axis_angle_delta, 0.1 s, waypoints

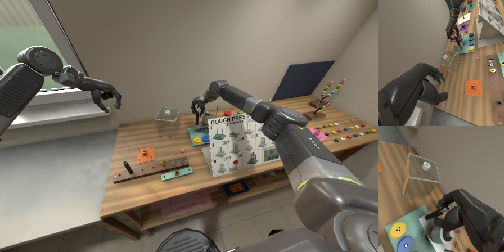R 663 -236 168, -1 2 -100, 87 50 0, 23, tips 15 27 125, 24 66 126, 6 65 125, -10 42 58, -22 41 52. L 588 176 333, 0 0 -100, -58 82 0, 27, tips 15 -26 125, 24 -68 125, 6 -68 125, -10 -40 66, -21 -39 59. Base. Head -15 42. Camera 78 -22 634, 71 -19 -68, -26 -97 0

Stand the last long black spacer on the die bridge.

right position: 0.0 0.0 2.0; gripper: 2.8; thumb: 0.0 -0.3 0.0; index: 0.0 0.4 0.0; middle: 0.0 0.3 0.0; ring: 0.0 -0.1 0.6; little: 0.1 -0.2 0.4
left position: -0.1 0.1 0.1; rotation: 0.24 0.10 0.97 0.4; gripper: 2.8; thumb: 0.0 0.0 0.0; index: 0.0 -0.1 0.0; middle: 0.1 0.0 0.1; ring: 0.0 0.0 0.0; little: 0.0 0.0 -0.1
base: 0.0 0.0 0.0
head: 0.6 -0.1
